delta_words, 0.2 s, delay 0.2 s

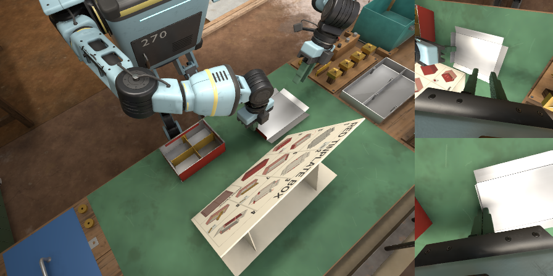R 92 706 448, 3 100 3, 80 -4 60, 0. L 245 607 561, -33 91 -24, 73 41 55, 26. Base. Camera 725, -8 86 50, 100 10 0

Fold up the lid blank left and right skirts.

R left 4 up 2 near 3 tipaway 11 tipright 14 L up 4 near 1 tipnear 1 tipleft 1 B500500500
